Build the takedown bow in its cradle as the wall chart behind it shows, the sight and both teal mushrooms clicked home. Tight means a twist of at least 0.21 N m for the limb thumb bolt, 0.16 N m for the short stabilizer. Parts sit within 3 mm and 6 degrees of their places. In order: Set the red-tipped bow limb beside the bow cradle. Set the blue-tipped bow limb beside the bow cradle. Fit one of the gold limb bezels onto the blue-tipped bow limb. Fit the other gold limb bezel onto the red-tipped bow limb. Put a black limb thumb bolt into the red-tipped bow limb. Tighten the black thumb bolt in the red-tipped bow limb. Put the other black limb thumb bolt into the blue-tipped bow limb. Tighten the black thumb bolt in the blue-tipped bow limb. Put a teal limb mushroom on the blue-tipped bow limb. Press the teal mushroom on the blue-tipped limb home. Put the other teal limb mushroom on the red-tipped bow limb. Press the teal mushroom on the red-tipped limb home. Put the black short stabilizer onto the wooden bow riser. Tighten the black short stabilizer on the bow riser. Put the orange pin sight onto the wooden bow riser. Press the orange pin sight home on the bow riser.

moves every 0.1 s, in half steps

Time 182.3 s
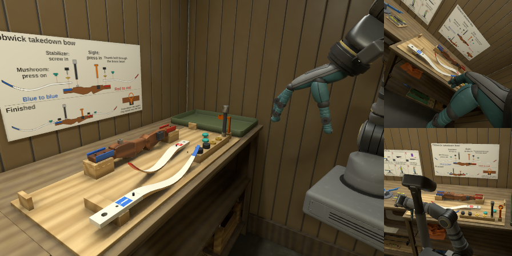C517 R552525353500600500432500574081t513490603i518589604m503590605e627485392

R500498504
R500494504
R500480504e500482500
R502460504e500464500
R502442502e500448500
R502434502e500444500
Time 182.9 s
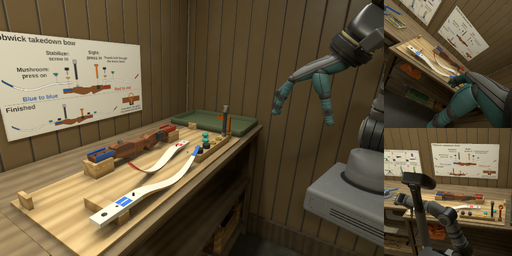C517 R552520353500600500432500574081t513490603i518589604m503590605e627481392

R500436502e498444500
R500446504e500444500
R500466504e502454500
hold
hold
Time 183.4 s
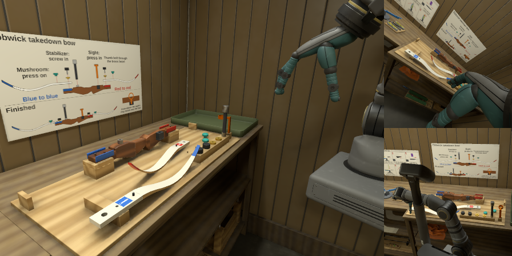C517 R552510353500600500432500574081t513490603i518589604m503590605e627471392

hold
hold
B501501501
B505506504
B512515509
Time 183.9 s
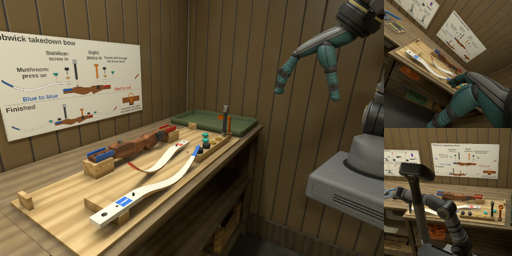C517 R551510353500600500432500573081t513490603i518589604m503590605e626471391

B520525515
B527533521
B533540526
B538547530
B541552533
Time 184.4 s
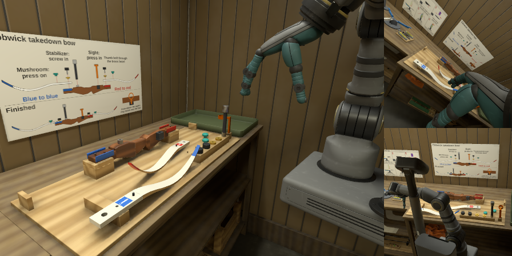C517 R531510343500600500426500567081t513490603i518589604m503590605e605471388

B543556535
B544557536
B545557536
B543554534
B541551532
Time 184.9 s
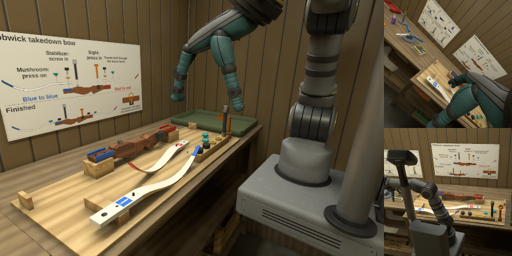C517 R502510325500600500418500558081t513490603i518589604m503590605e571471379

B536546529
B532539525
B525531520
B519523515
B511514509
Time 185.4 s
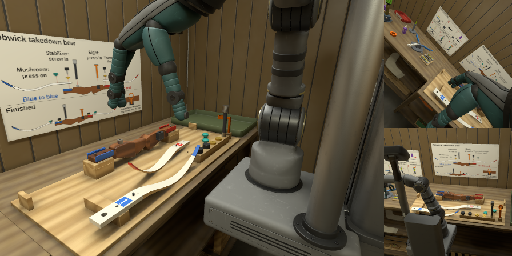C517 R486510312500600500414500552081t513490603i518589604m503590605e549471371

hold
hold
hold
hold
hold
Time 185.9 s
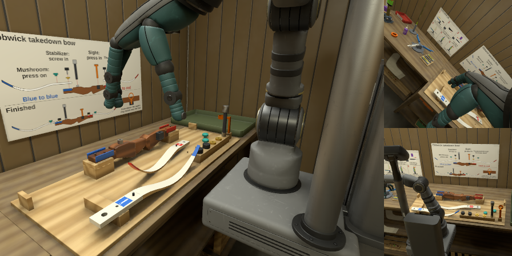C517 R486510312500600500414500551081t513490603i518589604m503590605e547471370

hold
hold
R499510512500504500500t500504501i500496501m500496500
R499522522500510500500t500510501i500490501m500490500
R498536546500524500500t500511501i500488501m500488500
R496542568500538500500t500513500i500488500m500488500
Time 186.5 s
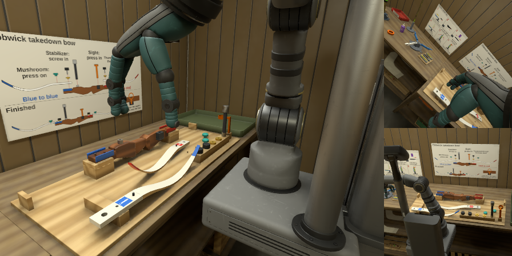C517 R486513314500600500417500555069t513498605i518579606m503581605e548471371

R495544592500552500500t500503500i500501500m500499500
R494542610500562500500t500513500i500493500m500496500
R496540622500568500500t500503500i500499500
R495536626500572500500t500503500i500497500m500495500
R495536628500572500500t500502500i500499500m500499500
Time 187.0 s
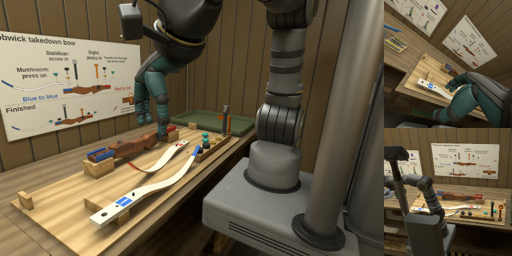C517 R485522335500600500446500584053t513508605i518573606m503574605e549469377

R495534628500572500500t501520497i500488499m500494499
R493534628500572498500t500499500i500500499m500498500
R495534628500572498500t500495500i500501500
R495534626500572498500i500504500
R495534626500572500500
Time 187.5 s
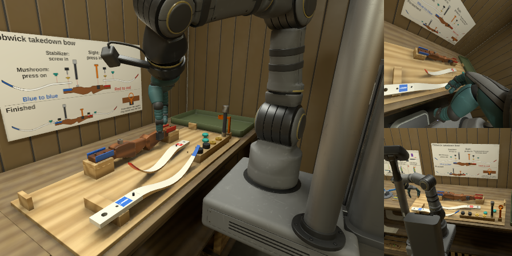C517 R484529360500600500494500600048t513510605i518571605m503571605e550469382

R495534626500572500500
R495534626500572500500
R495536626502572500500
R493536626502572500500
R493536628502572500500
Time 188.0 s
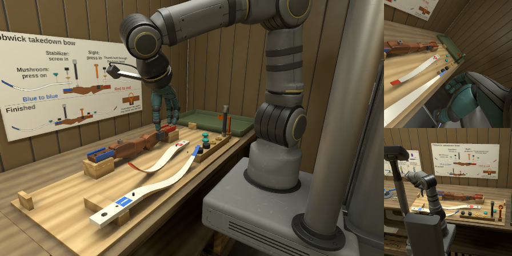C517 R483536385500600500543500590050t513508605i518570605m503571605e547469383

R495534628500572500500
R495534628500572500500
R495534626500572500500
R495534626500572500500e426524490
R495534626502572500500
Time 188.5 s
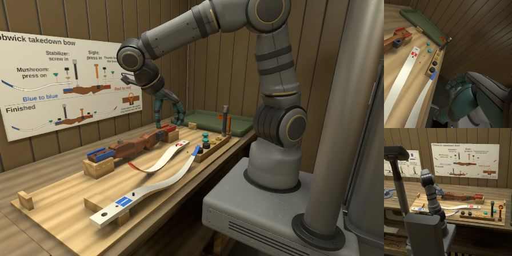C517 R482543410501600499582500558050t513508605i518570605m503571605e536472382

R495534626502570500500
R495534626502570500500
R495536626500570500500
R495538626500572502500
R495544626500572502500
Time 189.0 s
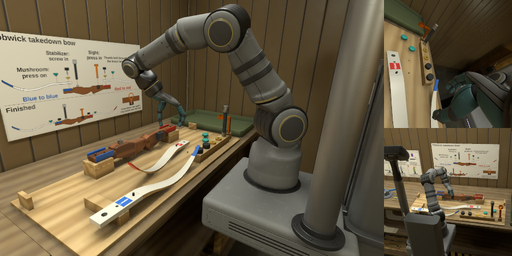C517 R481550435501600499599499512050t513508605i518570605m503571605e516482386

R495550624502570502500
R496562610502562500500
R497570592500552500500
R499568562500536500500
R500558538500522502500
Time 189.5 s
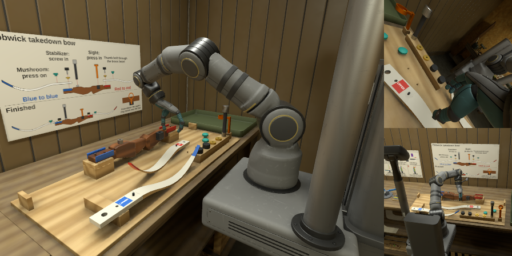C517 R480563456501600499595499470050t513508605i518570605m503571605e504498403

R501540518
R501524510
R500512504
hold
hold
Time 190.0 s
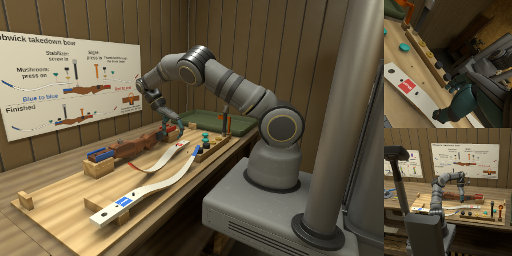C517 R480568458500600500594500466050t513508605i518570605m503571605e502501406

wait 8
R502498502
hold
hold
R498510496
R496522492
R495542488
R495554490500502498500
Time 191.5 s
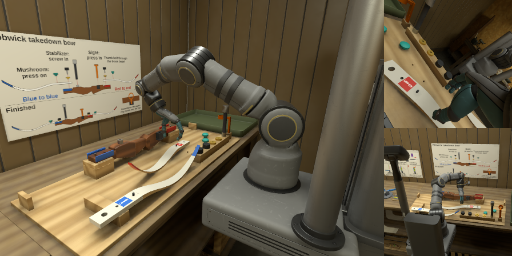C517 R480571457500600500594500466050t513508605i518570605m503571605e502502405

R496566492
R498568496
R500560500
R502548502t500503500i500497500m500497500
R500534502t500505500i500495500m500495500
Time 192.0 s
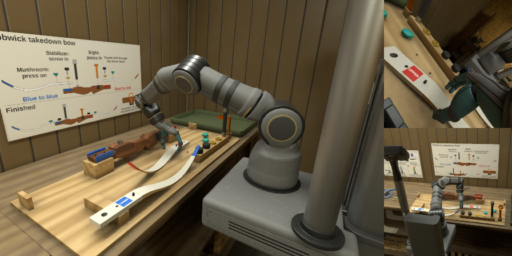C517 R479583456501600500594499465049t513509605i518570605m504570605e499508406

R500522500t500506500i500495500m500495500
Ri500495500m500495500
Rt500504500i500495500m500495500
Rt500504500i500495500m500495500
Rt500504500i500495500m500495500
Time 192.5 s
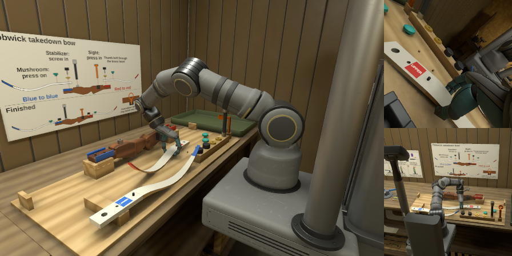C517 R479586456501600500594499465035t513515605i518562605m504563605e499509407

Rt500500499i500499500m500499500
Rt501511498i500494499m500497499
Rt502523494i500487496m500494497
Rt502530490i499481494m500490496
Rt502529491
Ri499481494m500490497
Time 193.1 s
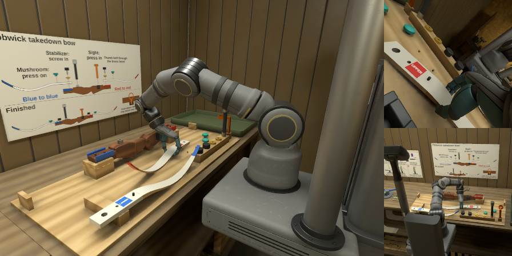C517 R479586456501600500594499465031t513517604i517561605m503561605e499509407

hold
Rt503529490
R502492500
R502478502502498502500
R502454502502498504500
R502428502504496508500
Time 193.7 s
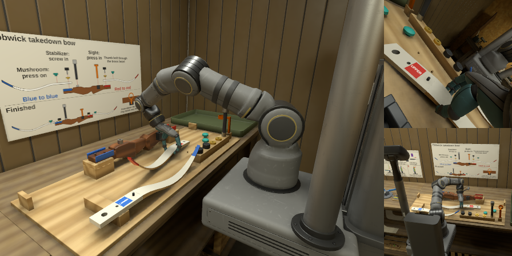C517 R479584456500600500594500466031t513517604i517561605m503561605e499507406

R502400504503494510500
R504378508505490514500
R505366514505484516500
R507366522503474514500
R506380532501462512500
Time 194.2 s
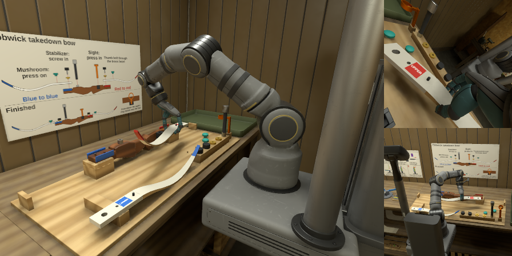C517 R480561458490599503596510474031t513517604i517561605m503561605e506494402

R506404542502450506500
R507432552500442502500
R507458558500434498500
R507476562500430494500
R507484562502428494500
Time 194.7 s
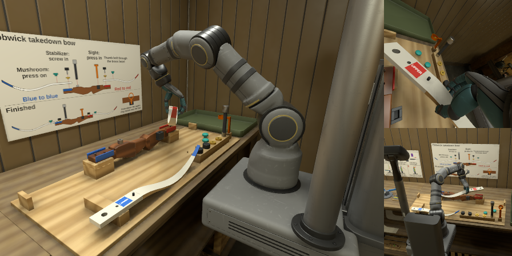C517 R481547468488599498598512513031t513517604i517561605m503561605e511489402

R507488562502428494500
R507488560502428494500
R507490560504428492500
R505488560504428494500
R507488562506428494500
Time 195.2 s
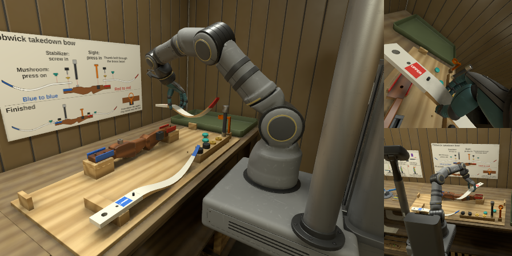C517 R482545480494600495580507559031t513517604i517561605m503561605e514487403

R507488562506428494500
R507490560506428494500
R507490560506428496500
R507488560506428498500
R507488560508428498500
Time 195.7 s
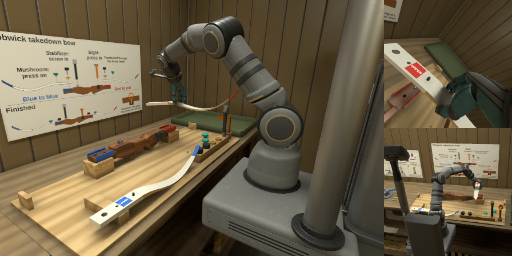C517 R484543492500600497542502591031t513517604i517561605m503561605e519483405

R507488560508428498500
R507490560508426498500t502529490
R507490560506426500500
R509488561508428500500
R509488561508428502500
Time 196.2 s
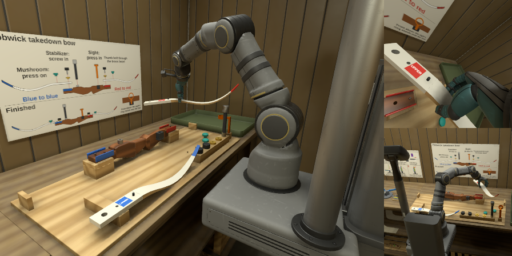C517 R485542505501600502492498600031t513517604i517560605m503561605e527480410

R509488561508428502500
R509490561506428504500
R509492563506428504500
R509498561506428504500
R509508559506430506500
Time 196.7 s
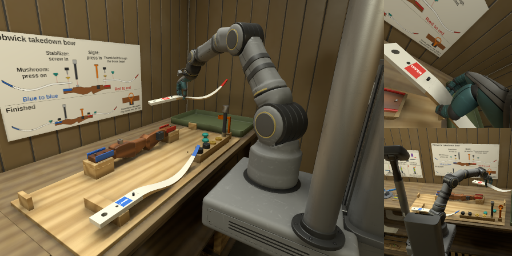C517 R487540517497600506445493583031t513517604i517560605m503561605e537483423

R509526553506436506500
R508550546504446506500
R506574536504456506500
R503594526502468504500
R503598516502478502500
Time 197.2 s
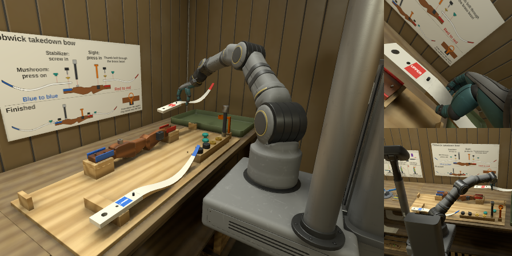C517 R488550526491599507419489558031t512517604i517560605m503561605e544495438

R501586510
R500564504500494502500
R500540502
R500522500
hold
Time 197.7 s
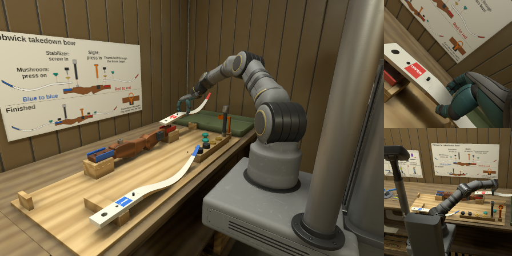C517 R488563527490599507416488553031t512517604i517560605m503561605e545501442

hold
hold
hold
hold
hold
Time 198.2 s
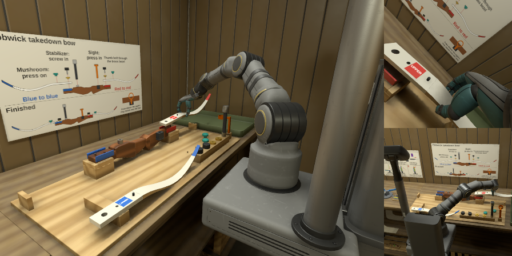C517 R488564527490599506416488553031t512517604i517560605m503561605e545502443

hold
hold
hold
R496508498502498498500
R492516498502496496500
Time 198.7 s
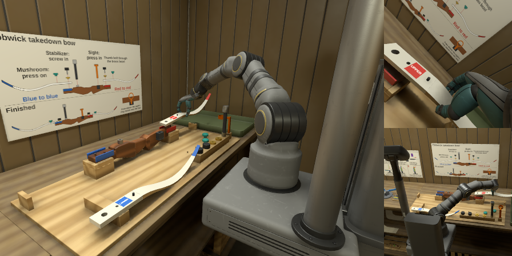C517 R488564527490599507416488553031t512517604i517560605m503561605e545502443

R492526498504496494500
R494528498506496492500
R498522500504494492500
R500514500501492490500
R498508502495494488500
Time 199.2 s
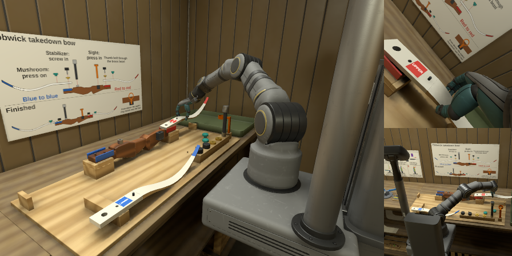C517 R487569527494599509414491549031t513517604i517561605m503561605e544503443

R498504500491498483500
R496502500493502486500
R498500498495502490500
R498500498498502494500
R498500498
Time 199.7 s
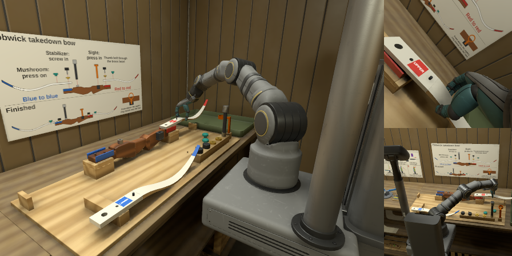C517 R487570527503600504413500549031t513517604i517561605m503561605e540507444

R498500496500502498500
R498500496
R498500496500502500500t501529490
R498502498
R498504500496502502500
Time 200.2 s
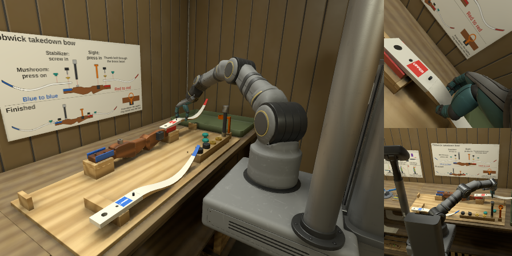C517 R487570526503600504414501551031t512517604i517561605m503561605e539506443

R500508502494502504500
R502512504490502505500
R504516504490500507500
R504516504488500507500
R502514502488500507500
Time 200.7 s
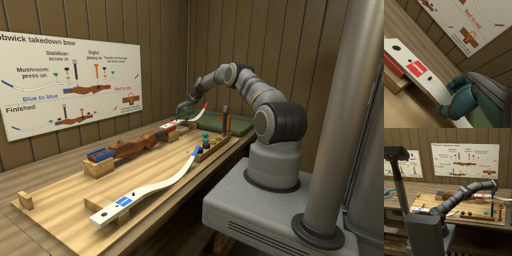C517 R487573527500600498414501551031t512517604i517561605m503561605e540511446

R502510502490500505500
hold
R500504500496500502500
hold
hold
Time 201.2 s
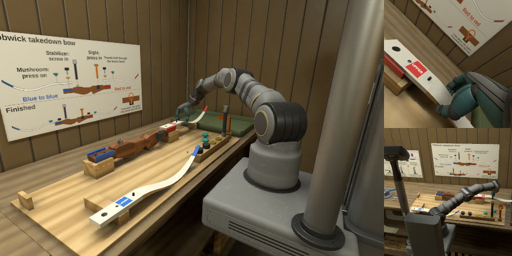C517 R487574527497600493414501551031t512517604i517560605m503561605e540515447

R500500500
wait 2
Rt501515497i500490498m500495499
Rt499500500i500499500m500499500
Rt500499500i500501500m500501500
Rt500499500i500502500m500502500
Rt500499500i500502500m500503500
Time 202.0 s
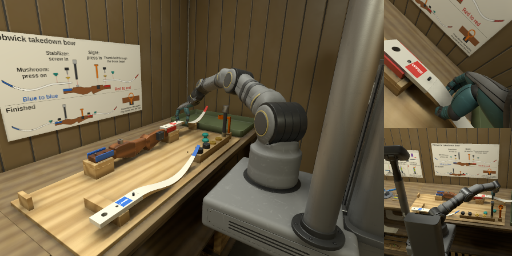C517 R487574527497600493414501551036t512514605i517563605m503563605e540515447

Rt500498500i500503500m500503500
Rt500493500i500507500m500506500
Rt500495500i500505500m500504500
Rt501497500
hold
R500492500m501501500
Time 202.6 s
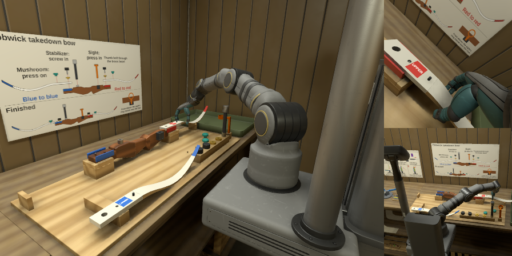C517 R487575527497600493414501551046t513509605i517568605m503568605e540515447

R500478500
R498456494500496500500t500499500i500502500m500502500
R497436482500490500500m500502500
R496430464500478500500t500499500
R493440442502464500500
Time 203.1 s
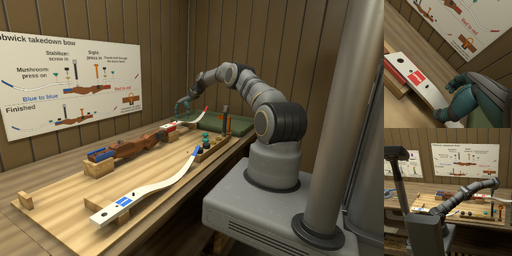C517 R487565524498600493411501545049t513509605i517570605m503570605e540511446

R492458421502450500500
R489476401502438500500
R488488389500430500500
R486496383500428500500
R486502381500426500500
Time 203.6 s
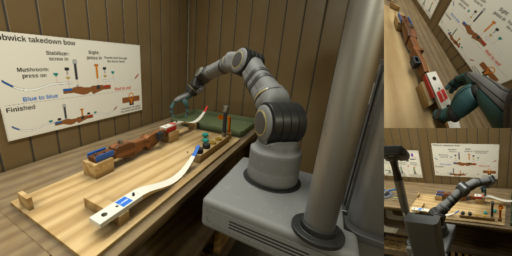C517 R484561504500600494400501504049t513508605i517570605m503570605e544499441

R486504379500426500500
R486504379500424500500
R486504379500424500500
R488504381500424500500
R488506381500424500500
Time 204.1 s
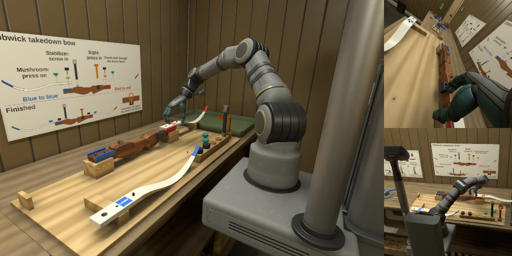C517 R482562480503600496412501453049t513508605i517570605m503570605e546493436

R488506381500426500500
R486504381500426500500
R486504381500426500500
R488504381500424502500
R488506381500426502500
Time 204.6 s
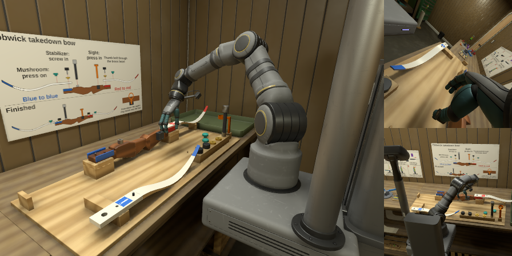C517 R479563456504600499447501415049t513508605i517570605m503570605e543488432

R488504381500426502500
R486504381500426500500
R488504381500426500500
R488504381500426500500
R488504381498426502500
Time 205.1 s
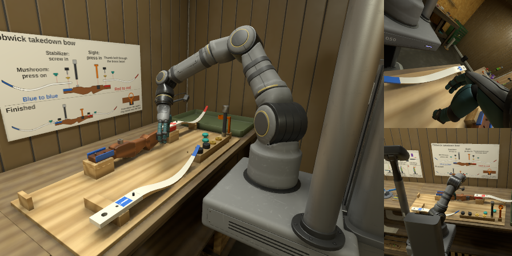C517 R477564432503600501496501400049t513508605i517570605m503570605e538486427

R488504381498426502500
R488506383498426502500
R488506383498426502500
R488506381498426502500
R488506383498426502500
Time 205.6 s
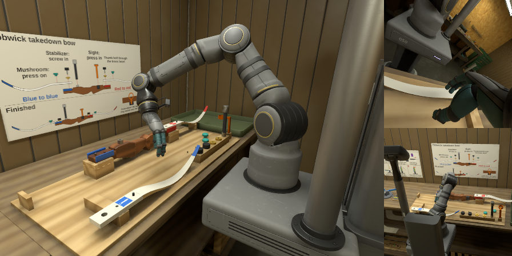C517 R474565408501600501546500411049t513508605i517570605m503570605e530486423

R488508383498426500500
R490514387498428500500
R490526393498434500500
R493534413498446502500
R493542438498460502500
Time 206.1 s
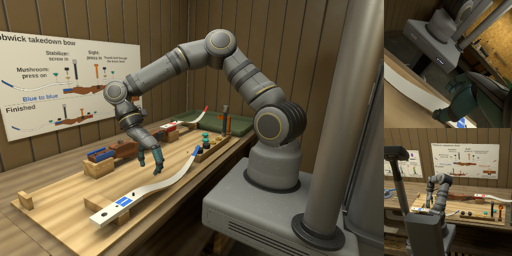C517 R472570387501600501581500441049t513508605i517570605m503570605e518490418

R496540464500476502500
R499532482500488500500
R500518494
R502508498500498500500
hold
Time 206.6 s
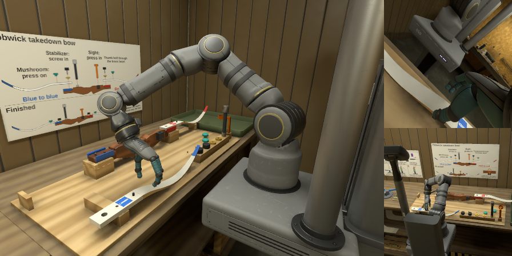C517 R472575383500600501585500448049t513508605i517570605m503570605e514493416

hold
hold
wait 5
R500512504498500500500
R498526504
R498542504
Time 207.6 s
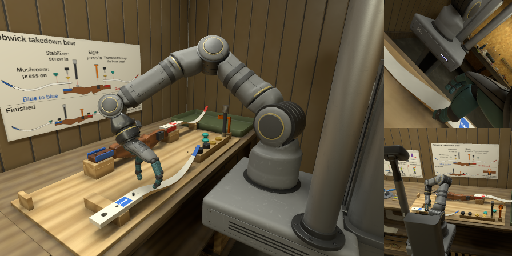C517 R471577383500600500585500448049t513508605i517570605m503570605e513494417

R498546504t500503500i500497500m500497500
R500538502t500505500i500495500m500495500
R500526502i500495500m500495500
Rt500505500i500495500m500495500
Rt500504500i500495500m500495500
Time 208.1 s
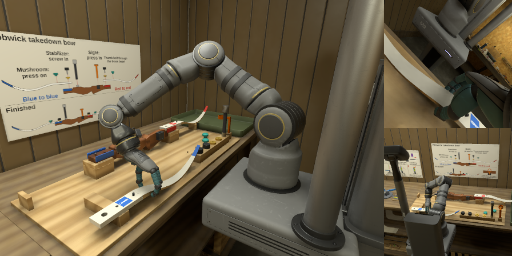C517 R471583383500600500586500448038t513514605i517564605m504564605e511498417

Rt500504500i500495500m500495500
Rt500504500i500495500m500495500
Ri500498500m500499500
Rt501516496i500492498m500496498
Rt502527492i500485496m500492497
Rt503530490i500482495m500491497
Ri500480494m500488497
Rt502529490
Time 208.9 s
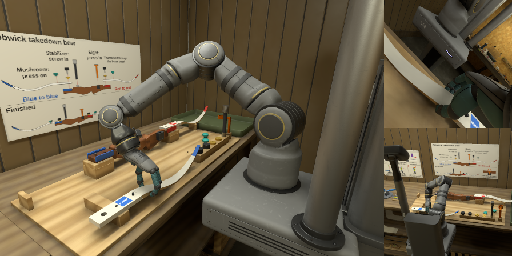C517 R471583383500600500586500448031t513518604i518561605m503562605e511498417

hold
hold
R502486502
R500470502500502500500
R498444502500506500500
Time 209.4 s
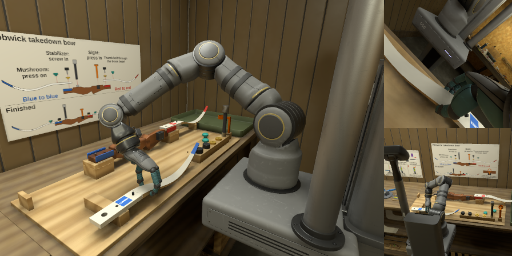C517 R471582384500600500585500448031t513517604i518560605m503561606e511497417

R494426502500512500500
R486420503500522500500
R478424505500532498500
R468440508500546498500
R460454508498556496500
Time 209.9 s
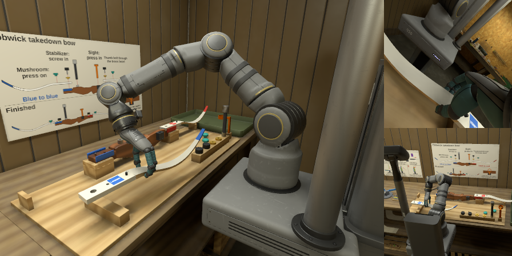C517 R468568384501600500576499435031t513517604i518560605m503561606e516492416

R453470510498566496500
R451480509498570496500
R449486509498572496500
R449490509498572498500
R449490511498572498500
